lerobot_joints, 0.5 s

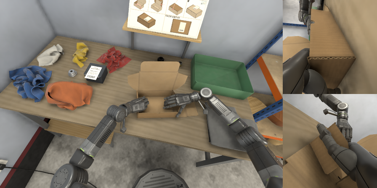R joints 60 30 -52 65 120 -67 -93, 571 -85 -8, 16 51 -85, -15 86 49, 0, tips 92 86 59, 22 106 124, 3 91 125, -13 87 121, -32 102 104. L joints 58 44 -56 94 84 -38 -76, 599 124 24, 68 -15 -72, 8 99 -12, 53, tips 15 -13 125, 21 -81 125, 4 -81 125, -12 -82 121, -27 -83 109. Torso joints 196. Base. Camera 211 214 734, 54 -14 -83, -16 -99 6
{"right_j1.pos": 60.4, "right_j2.pos": 30.4, "right_j3.pos": -51.6, "right_j4.pos": 64.6, "right_j5.pos": 119.8, "right_j6.pos": -66.6, "right_j7.pos": -92.9, "right_grip.pos": 0, "right_thumb_x.pos": 91.8, "right_thumb_y.pos": 86.1, "right_thumb_z.pos": 59.2, "right_index_x.pos": 21.5, "right_index_y.pos": 106.1, "right_index_z.pos": 124.1, "right_middle_x.pos": 3.2, "right_middle_y.pos": 91.0, "right_middle_z.pos": 125.2, "right_ring_x.pos": -12.6, "right_ring_y.pos": 87.1, "right_ring_z.pos": 121.5, "right_little_x.pos": -31.8, "right_little_y.pos": 101.8, "right_little_z.pos": 103.6, "left_j1.pos": 58.3, "left_j2.pos": 44.3, "left_j3.pos": -55.8, "left_j4.pos": 94.5, "left_j5.pos": 84.0, "left_j6.pos": -38.1, "left_j7.pos": -76.3, "left_grip.pos": 56, "left_thumb_x.pos": 14.9, "left_thumb_y.pos": -12.6, "left_thumb_z.pos": 124.6, "left_index_x.pos": 21.2, "left_index_y.pos": -80.9, "left_index_z.pos": 125.4, "left_middle_x.pos": 4.1, "left_middle_y.pos": -81.1, "left_middle_z.pos": 125.2, "left_ring_x.pos": -12.3, "left_ring_y.pos": -81.9, "left_ring_z.pos": 121.4, "left_little_x.pos": -27.3, "left_little_y.pos": -83.4, "left_little_z.pos": 109.3, "t1.pos": 196.4, "forward.pos": 0.0, "left.pos": 0.0, "turn_left.pos": 0.0}

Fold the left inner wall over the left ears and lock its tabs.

{"right_j1.pos": 60.6, "right_j2.pos": 30.2, "right_j3.pos": -51.9, "right_j4.pos": 64.8, "right_j5.pos": 119.3, "right_j6.pos": -65.7, "right_j7.pos": -92.0, "right_grip.pos": 0, "right_thumb_x.pos": 84.8, "right_thumb_y.pos": 95.3, "right_thumb_z.pos": 52.8, "right_index_x.pos": 22.2, "right_index_y.pos": 107.5, "right_index_z.pos": 122.9, "right_middle_x.pos": 3.3, "right_middle_y.pos": 89.4, "right_middle_z.pos": 125.3, "right_ring_x.pos": -12.5, "right_ring_y.pos": 87.2, "right_ring_z.pos": 121.4, "right_little_x.pos": -32.0, "right_little_y.pos": 103.1, "right_little_z.pos": 102.7, "left_j1.pos": 49.9, "left_j2.pos": 43.3, "left_j3.pos": -51.2, "left_j4.pos": 92.2, "left_j5.pos": 96.3, "left_j6.pos": -29.9, "left_j7.pos": -93.3, "left_grip.pos": 56, "left_thumb_x.pos": 15.0, "left_thumb_y.pos": -12.4, "left_thumb_z.pos": 124.6, "left_index_x.pos": 21.2, "left_index_y.pos": -81.1, "left_index_z.pos": 125.4, "left_middle_x.pos": 4.1, "left_middle_y.pos": -81.2, "left_middle_z.pos": 125.2, "left_ring_x.pos": -12.2, "left_ring_y.pos": -82.2, "left_ring_z.pos": 121.4, "left_little_x.pos": -27.2, "left_little_y.pos": -83.6, "left_little_z.pos": 109.3, "t1.pos": 195.1, "forward.pos": -0.1, "left.pos": 0.0, "turn_left.pos": 0.0}
